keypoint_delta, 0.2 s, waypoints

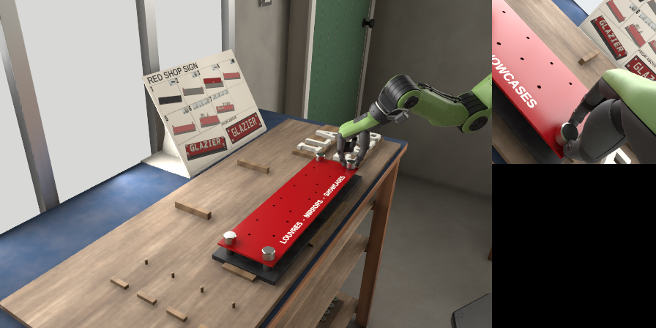R 282 511 1025, 0 100 0, -97 0 24, 7, tips 10 30 125, 18 60 126, 6 45 69, -10 42 62. Base. Camera 579, 0 45 89, 100 -1 0

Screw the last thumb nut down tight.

R500499499493501502506501499t507505498i499496498m500500499r500500500 B499500500
